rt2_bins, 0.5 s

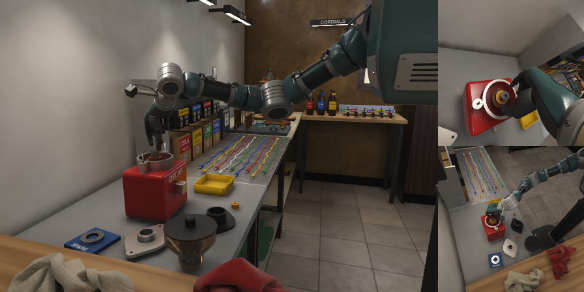R 675 -134 940, 1 0 -100, 77 -64 0, 32, tips 15 14 124, 15 79 125, 6 44 74, -10 40 66, -22 39 60. Base. Camera 183 679 1167, 32 -92 -25, -94 -33 -1

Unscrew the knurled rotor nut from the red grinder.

0 129 128 113 128 129 128 198 128 132 128 128 123 128 128 128 128 128 128 128 128 128 128 128 128 128
